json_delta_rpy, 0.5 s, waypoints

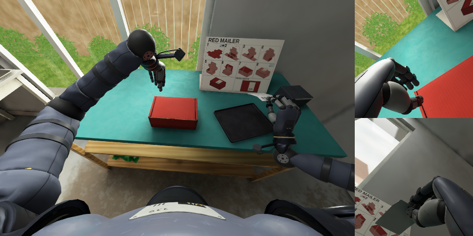R 474 -378 977, 99 -1 -10, 10 0 99, 0, tips 15 42 123, 21 53 125, 5 54 125, -12 50 121, -28 52 109. L 562 72 982, -7 1 -100, -99 8 7, 19, tips 15 -30 125, 21 -64 125, 4 -64 125, -13 -65 122, -27 -67 109. Base. Head 0 53. Camera 125 -1 1320, 61 0 -80, 0 -100 0

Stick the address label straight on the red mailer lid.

{"right": {"position": {"x": -21.1, "y": 138.7, "z": 3.1}, "rotation": {"roll": 0.1, "pitch": -0.1, "yaw": -1.4}, "thumb": {"thumb_x": 0.2, "thumb_y": 5.3, "thumb_z": -1.7}, "index": {"index_x": -0.1, "index_y": -5.1, "index_z": -1.8}, "middle": {"middle_x": 0.1, "middle_y": -2.6, "middle_z": -1.2}, "ring": {"ring_x": 0.4, "ring_y": 0.2, "ring_z": -0.6}, "little": {"little_x": 0.1, "little_y": 0.0, "little_z": 0.0}}, "left": {"position": {"x": -0.1, "y": 0.3, "z": 0.0}, "grip": 0.21, "thumb": {"thumb_x": 0.2, "thumb_y": 0.7, "thumb_z": -0.3}, "index": {"index_x": 0.0, "index_y": -0.1, "index_z": 0.0}, "middle": {"middle_x": 0.0, "middle_y": -0.2, "middle_z": 0.1}, "ring": {"ring_x": 0.0, "ring_y": -0.2, "ring_z": 0.0}, "little": {"little_x": 0.0, "little_y": 0.2, "little_z": 0.0}}, "base": {"forward": 0.0, "left": -0.1, "turn_left": 0.0}}
